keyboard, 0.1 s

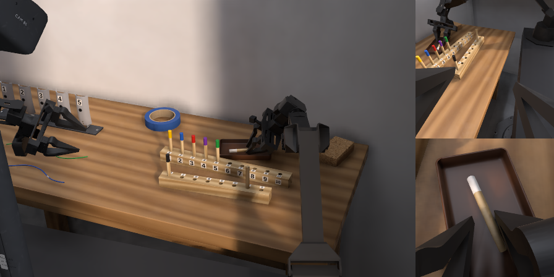R 93 954 1525, -55 80 24, 12 -21 97, 24. L -333 760 1275, 90 43 1, -11 25 -96, 66. Camera 972, -2 52 86, 100 3 0

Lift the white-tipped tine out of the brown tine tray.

R> x4
